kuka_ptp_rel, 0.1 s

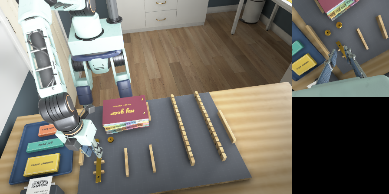R joints 15 60 22 70 -17 58 25, 631 -6 92, -7 9 -99, 32 95 6, 30. Torso joints 396. Base. Camera 1020 153 745, -69 8 -72, 16 99 -5

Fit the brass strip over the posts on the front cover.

PTP_REL {A1 -0.85, A2 1.09, A3 -0.21, A4 -0.93, A5 -1.75, A6 -0.96, A7 -2.61}
